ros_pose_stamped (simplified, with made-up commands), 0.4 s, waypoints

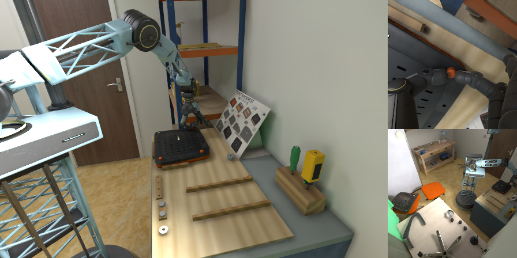R 38 838 63, 1 4 -100, 24 97 4, 10, tips 0 -19 158, 30 100 174, 0 14 160, -30 104 172. Base. Camera 798 -8 588, -60 68 -43, 77 64 -5
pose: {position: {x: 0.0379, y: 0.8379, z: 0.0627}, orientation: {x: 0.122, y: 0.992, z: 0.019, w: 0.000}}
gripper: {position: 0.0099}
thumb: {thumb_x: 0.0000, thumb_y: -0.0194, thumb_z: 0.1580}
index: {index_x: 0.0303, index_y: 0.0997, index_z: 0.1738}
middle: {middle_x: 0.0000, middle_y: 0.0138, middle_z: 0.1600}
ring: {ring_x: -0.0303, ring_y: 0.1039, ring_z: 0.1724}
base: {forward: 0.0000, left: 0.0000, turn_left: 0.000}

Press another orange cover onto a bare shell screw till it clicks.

pose: {position: {x: 0.0379, y: 0.8382, z: 0.0565}, orientation: {x: 0.122, y: 0.992, z: 0.019, w: 0.000}}
gripper: {position: 0.0000}
thumb: {thumb_x: 0.0000, thumb_y: -0.0170, thumb_z: 0.1567}
index: {index_x: 0.0303, index_y: 0.0996, index_z: 0.1739}
middle: {middle_x: 0.0000, middle_y: 0.0089, middle_z: 0.1576}
ring: {ring_x: -0.0303, ring_y: 0.1032, ring_z: 0.1727}
base: {forward: 0.0000, left: 0.0001, turn_left: 0.000}
